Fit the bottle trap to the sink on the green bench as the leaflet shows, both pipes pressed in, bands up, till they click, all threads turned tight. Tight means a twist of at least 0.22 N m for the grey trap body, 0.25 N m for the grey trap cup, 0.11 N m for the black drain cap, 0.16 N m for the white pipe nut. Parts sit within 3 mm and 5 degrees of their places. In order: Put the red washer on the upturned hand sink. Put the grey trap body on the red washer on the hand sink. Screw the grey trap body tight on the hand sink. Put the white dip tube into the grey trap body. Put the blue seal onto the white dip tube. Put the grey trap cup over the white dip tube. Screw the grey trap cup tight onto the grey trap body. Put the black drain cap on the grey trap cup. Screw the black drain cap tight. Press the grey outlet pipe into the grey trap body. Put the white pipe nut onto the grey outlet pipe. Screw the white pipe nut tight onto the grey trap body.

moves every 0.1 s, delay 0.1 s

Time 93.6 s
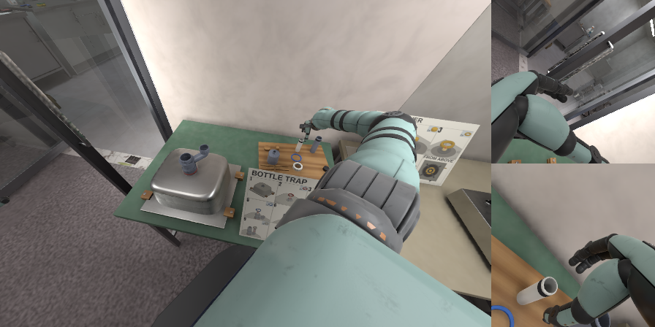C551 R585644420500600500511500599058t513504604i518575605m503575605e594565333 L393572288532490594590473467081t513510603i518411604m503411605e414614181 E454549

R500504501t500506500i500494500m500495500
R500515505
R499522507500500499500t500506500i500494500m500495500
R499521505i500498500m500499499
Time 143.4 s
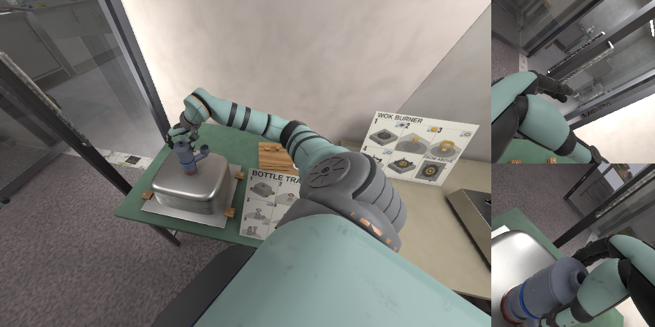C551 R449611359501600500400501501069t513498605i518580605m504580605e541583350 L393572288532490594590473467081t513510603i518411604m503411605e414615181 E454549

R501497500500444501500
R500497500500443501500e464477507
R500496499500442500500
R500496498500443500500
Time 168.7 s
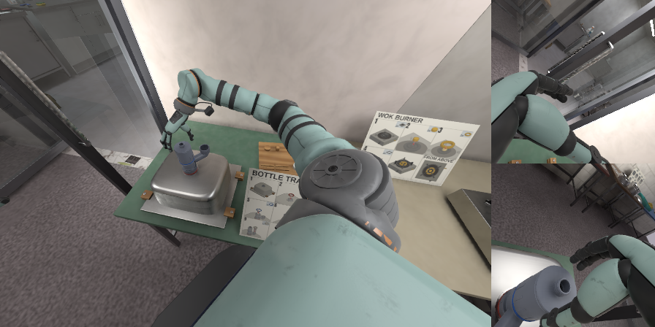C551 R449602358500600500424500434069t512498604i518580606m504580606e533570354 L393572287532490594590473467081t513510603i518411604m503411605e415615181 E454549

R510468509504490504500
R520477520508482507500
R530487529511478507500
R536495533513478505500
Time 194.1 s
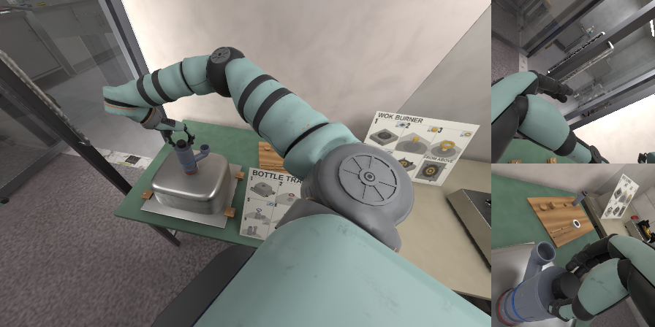C551 R449606359500600500588500547040t512513605i518565605m503566606e497537344 L393572287532490594590473467081t513510603i518411604m503411605e415615181 E454549

R500499499500447500500
R501499499500447500500
R501499498500451500500
R501498498500470500500
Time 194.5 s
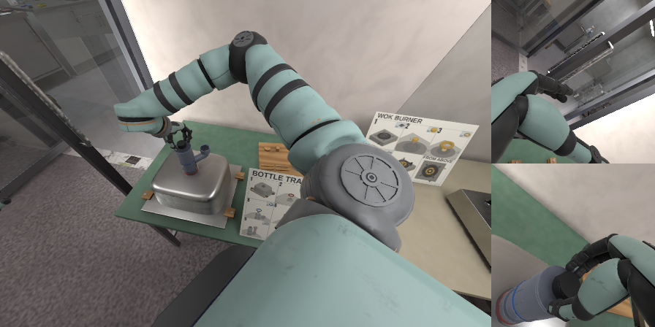C551 R448606359501600500528499596040t512513605i518565605m503566606e509533349 L393572288532490594590473467081t513510603i518411604m503411605e415615181 E454549

R501498500500490501500
hold
R500499499499501500500
hold
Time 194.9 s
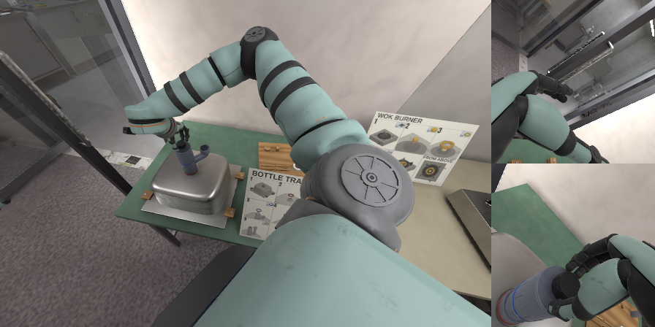C551 R448606359500600500519500598040t512513605i518565605m503566606e511532350 L393572288532490594590473467081t513510603i518411604m503411605e415615181 E454549

hold
Rt500504500i500497500m501497500
Rt500510500i500491500m501491500
Rt500510500i500490500m500490500
Rt500505499i500497499m500498499
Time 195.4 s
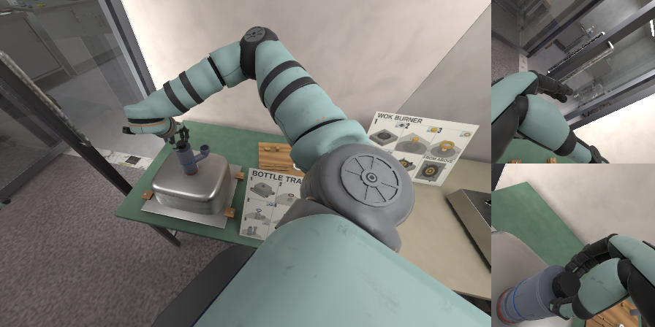C551 R448606359501600500519500598029t513518605i518560606m504560606e511532350 L393572288532490594590473467081t513510603i518411604m503411605e415615181 E454549

Rt501509498i499495499m500498499
Rt501514496i499492497m500496498
R501498500500504500500t501513497e497505500
R502498500500522500500i500491498m500495499
R502498501500542500500
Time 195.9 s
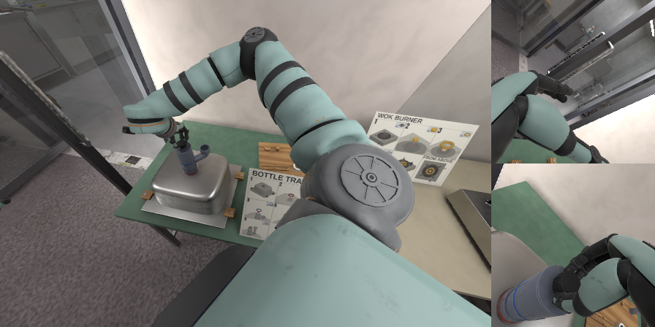C551 R448606359501600499526500597023t513522604i518557605m503558605e508533349 L393572287532490594590473467081t513510603i518411604m503411605e415615181 E454549

R502498501501553500500t501513497
R502498500501556500500i499493498
R503499499500557500500
R503499499500557500500
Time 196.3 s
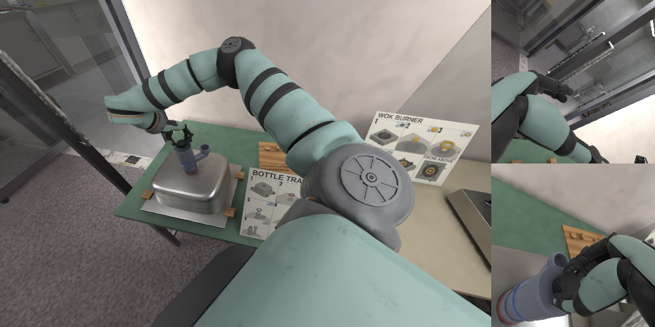C551 R449606359500600500588500548023t512521604i518557605m503558605e497538343 L393572287532490594590473467081t513510603i518411604m503411605e415615181 E454549

R503498499500556500500
R503499499500555500500e491523495
R503499498500556500500
R503499498500556500500
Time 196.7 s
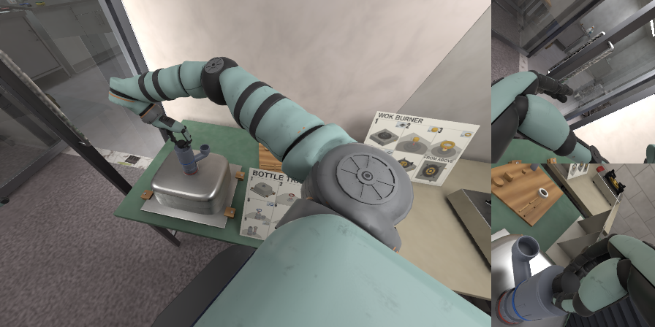C551 R449606359500600499593500464023t513521605i518557605m503557605e493547341 L393572287532490594590473467081t513510603i518411604m503411605e415615181 E454549

R502499498500556500500
R502499497500556500500
R502499497500556500500e542534520
R502499497500556500500
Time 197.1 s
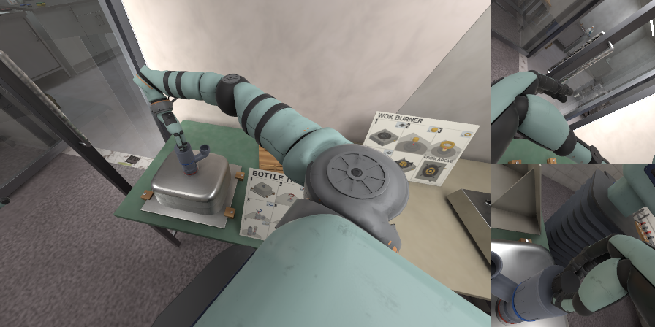C551 R449606358500600500534500406023t513521605i517556605m503557605e505558349 L393572287532490594590473467081t513510603i518411604m503411605e415615181 E454549

R501499498500556501500
R501499498501557501500
R500499498501557501500
R500499498500557501500e536544491
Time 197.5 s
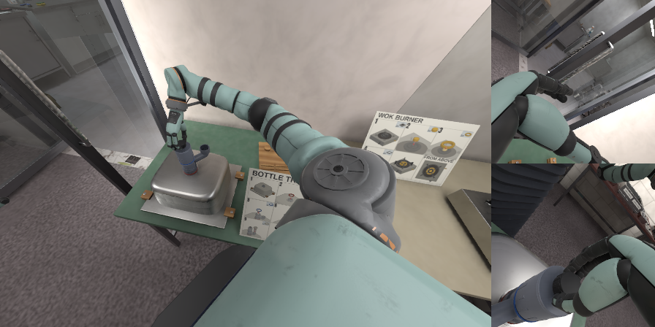C551 R449606358501600501450501413023t511521605i517556605m503557605e525576351 L393572287532490594590473467081t513510603i518411604m503411605e415615181 E454549

R500499498500557501500
R499499499501557501500
R499498499501555501500e515528486
R499498499501550502500
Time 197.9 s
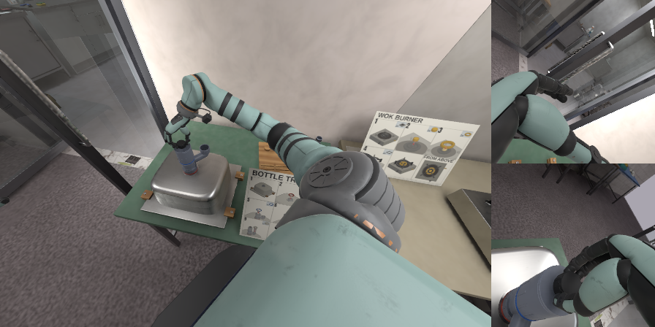C551 R449606358502600500402502482023t512522604i517557605m503558605e536591346 L393572287532490594590473467081t513510603i518411604m503411605e415615181 E454549

R500498499501531502500
R500498499
R500498499501501500500
hold
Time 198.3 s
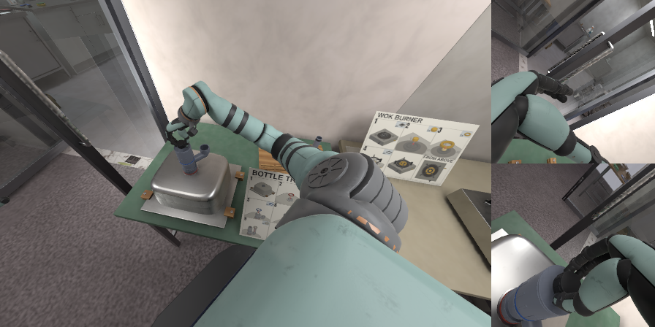C551 R448606358500600500402500519023t512522604i517557605m503558605e536594344 L393572288532490594590473467081t513510603i518411604m503411605e415615181 E454549

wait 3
R500498499
hold
hold
Rt501507498i500496499m500498499
Rt500499500i500500501m500499500
Ri500501500m500501500
R500498499t500499500i500502500m500502500
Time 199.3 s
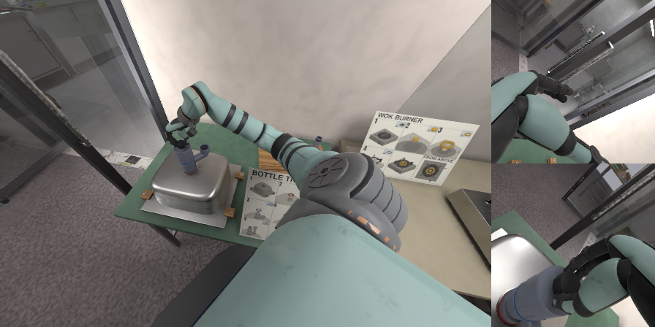C551 R448606358500600500402500519026t512520605i518558606m503558605e536594344 L393572288532490594590473467081t513510603i518411604m503411605e414615181 E454549

Rt500499500i500503500m500503500
Rt500498500i500503500m500503500
Rt501493500i500506500m500506500
hold
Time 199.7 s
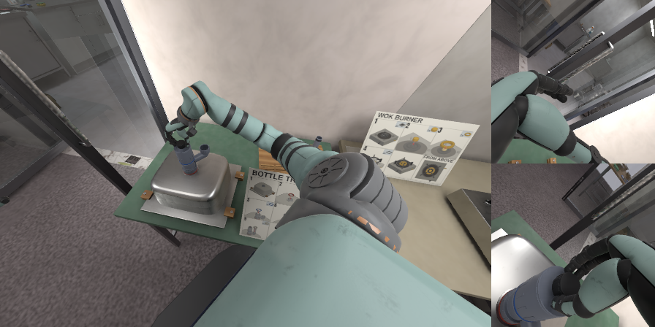C551 R448606358500600500402500519033t512517605i518562605m503563605e536594344 L393572288532490594590473467081t513510603i518411604m503411605e414615181 E454549

Rt501496500
hold
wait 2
R501498499500488500500
R501499499500467500500
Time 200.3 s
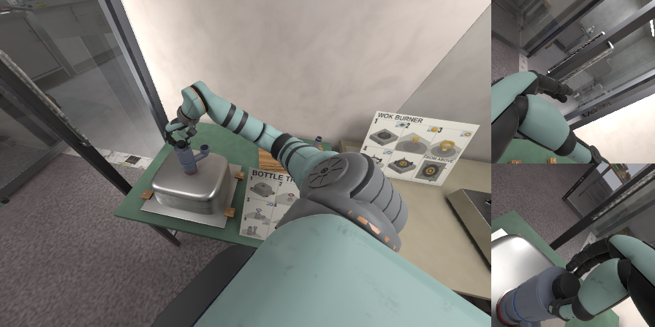C551 R448606358500600500401500516040t512513605i518565605m503566605e536593345 L393572288532490594590473467081t513510603i518411604m503411605e415615181 E454549

R502499500500453500500
R502498500500448500500
R501498500500447500500
R501498499500447500500e470466510
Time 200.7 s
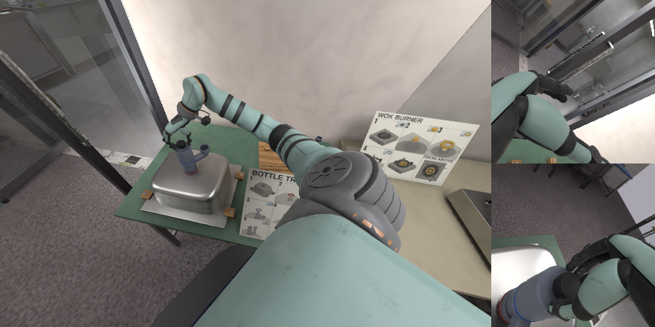C551 R448606358500600501414501449040t512513605i518565605m503566605e531582350 L393572288532490594590473467081t513510603i518411604m503411605e414615181 E454549

R501497499500447500500
R501497499500446500500
R501498500500446500500
R501498500500447500500
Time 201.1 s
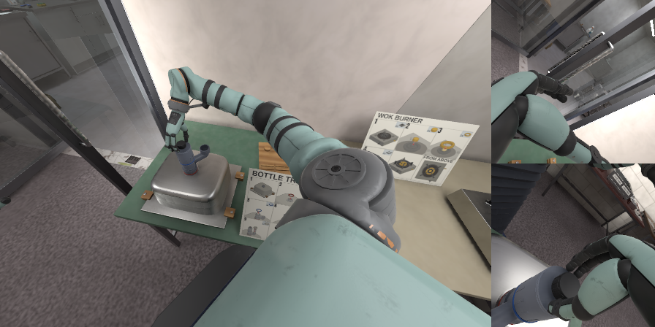C551 R449607358499600500479500402040t512513605i518565605m503566605e514565351 L393572288532490594590473467081t513510603i518411604m503411605e415615181 E454549

R501498500501447500500
R501497500501447500500
R501497499501447499500
R501498499502447499500
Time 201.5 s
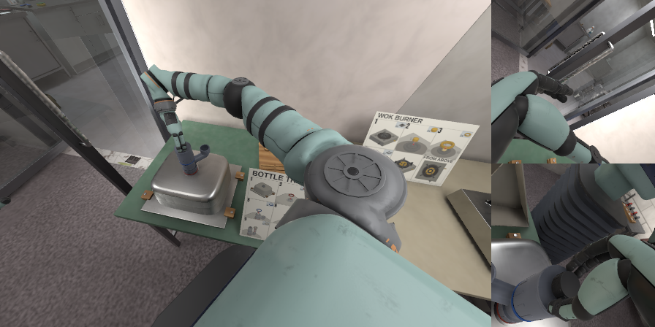C551 R449606359499600499555500417040t512513605i518565605m503566605e496551344 L393572287532490594590473467081t513510603i518411604m503411605e415615181 E454549

R501498499502446500500
R501499499501446499500
R502500500501446499500e500485499
R501499500501447500500
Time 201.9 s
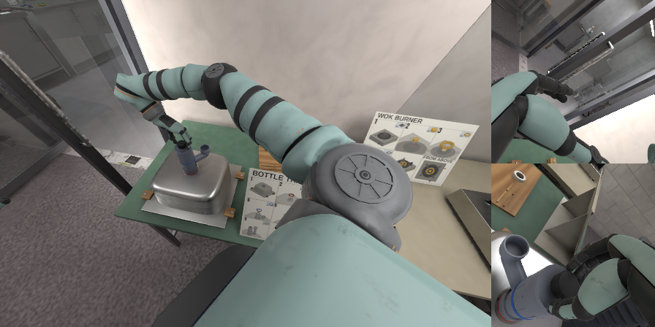C551 R449606359500600499599500483040t512513605i518565605m503566605e493543341 L393572287532490594590473467081t513510603i518411604m503411605e415615181 E454549

R501499500500447500500
R501498499500447500500
R500498499500447500500e521489511
R500499499500448500500
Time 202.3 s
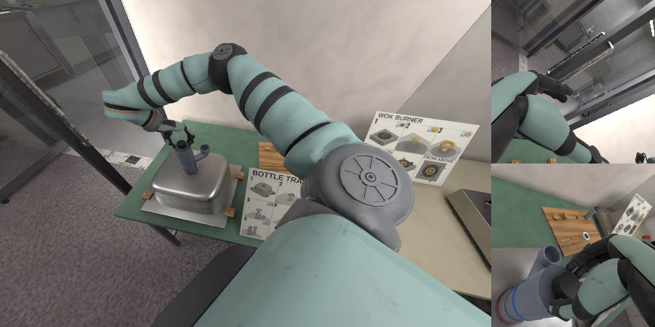C551 R449606359500600499580500561040t512513605i518565605m503566605e500536345 L393572287532490594590473467081t513510603i518411604m503411605e415615181 E454549

R501499499500461500500
R501498499500482501500
hold
hold
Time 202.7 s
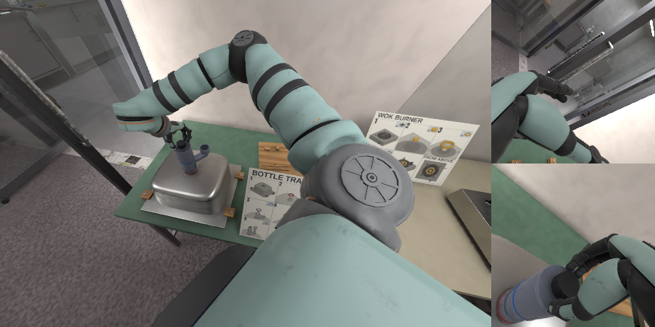C551 R448606359500600500544500590040t512513605i518565605m503566605e506533348 L393572287532490594590473467081t513510603i518411604m503411605e414615181 E454549

R501499499
hold
Rt500507500i500494500m500494500
Rt500513500i500489500m500488500
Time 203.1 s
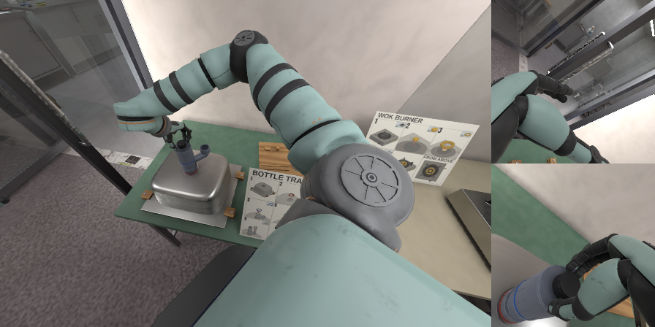C551 R448606359500600500544500590040t512513605i518565605m503566605e506533348 L393572287532490594590473467081t513510603i518411604m503411605e415615181 E454549

Rt500510500i500491500m500490500
Rt500505499i500497499m500499499
Rt501508497i500495498m500500498
Rt501513496i500493498m501498498
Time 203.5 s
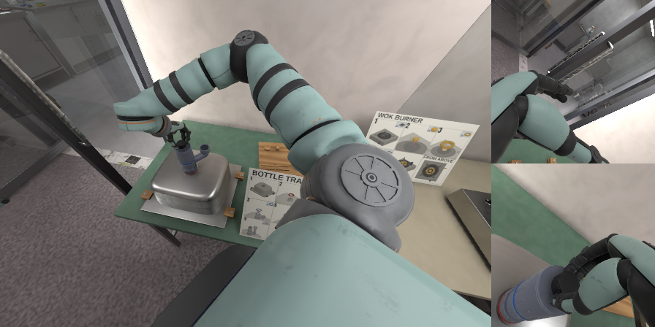C551 R448606359500600500544500590025t512520605i518558605m503558605e506534348 L393572287532490594590473467081t513510603i518411604m503411605e415615181 E454549

R501498500500511500500
R502498501500532500500t502512497i499491498m500496499
R502498501500547500500
R502499500500551500500t502513497
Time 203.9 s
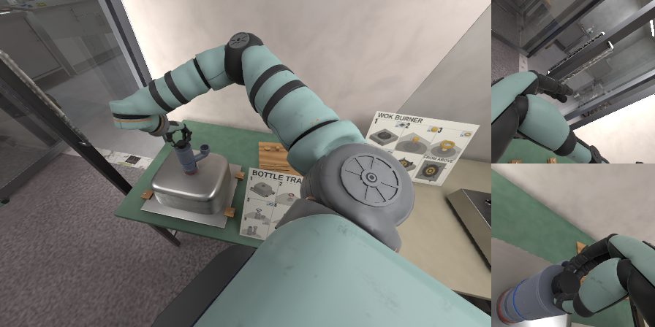C551 R448606359500600499570500571024t512521604i518558605m503558604e499536345 L393572288532490594590473467081t513510603i518411604m503411605e415615181 E454549

R502499500500552500500t502513497m500498500
R503498500500553500500
R503498499500553500500
R503499499500553500500e493523497
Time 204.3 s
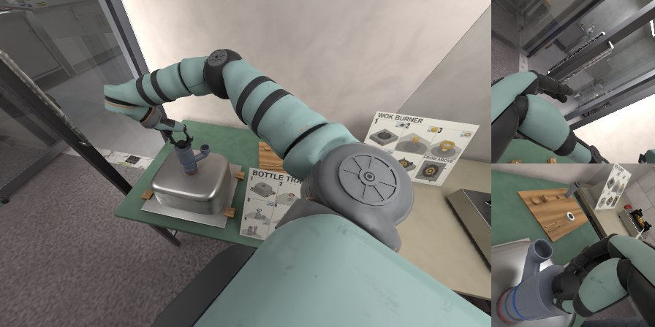C551 R449606359500600499600500498024t512521604i517558605m503558605e492543341 L393572287532490594590473467081t513510603i518411604m503411605e415615181 E454549

R503499499500553500500
R503499498500553500500
R503499497500553500500
R503499497500553500500
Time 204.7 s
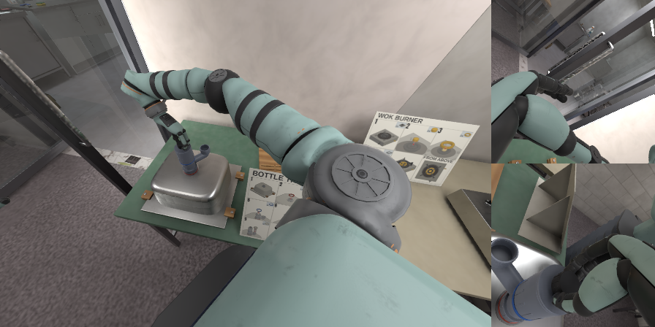C551 R449606359500600500567500426024t513521604i517558605m503557605e497552344 L393572287532490594590473467081t513510603i518411604m503411605e415615181 E454549

R503499497500553500500
R502499497500553501500e546539517
R501499497500554501500
R501498498501554501500
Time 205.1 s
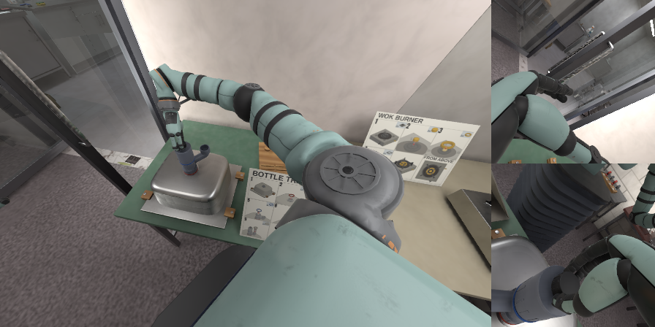C551 R449606358501600500492500400024t512520604i517556605m503557605e516567351 L393572287532490594590473467081t513510603i518411604m503411605e415615180 E454549

R501498498501554501500
R500499497500554502500t504515496i500494498e537542492
R500499498500554502500
R499498498501554501500
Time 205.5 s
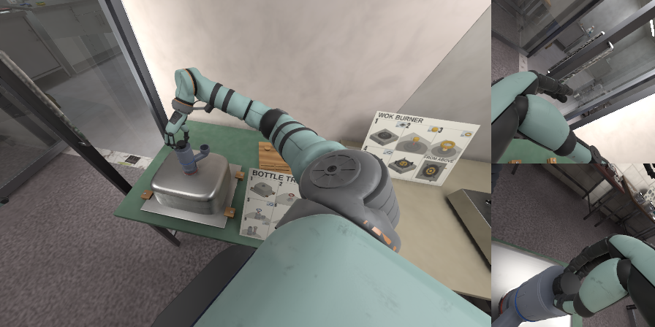C551 R449607358501600500421501438024t511521604i517557605m503558605e532584349 L393572287532490594590473467081t513510603i518411604m503411605e415615181 E454549

R499498498501552501500e516528487
R499498498501551501500t504512497i500492498m500496499
R498498498502539502500
R499497498502518502500
